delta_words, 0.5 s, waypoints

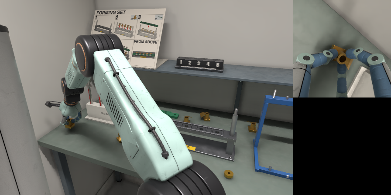R -394 502 838, -35 86 37, 35 -25 90, 18, tips 0 -18 146, 15 8 146, -15 8 146. Base. Camera 558, -1 42 91, 100 3 0

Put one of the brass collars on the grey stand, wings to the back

R right 90 up 66 near 38 cw 2 close 16t500508496i489495494m512495494
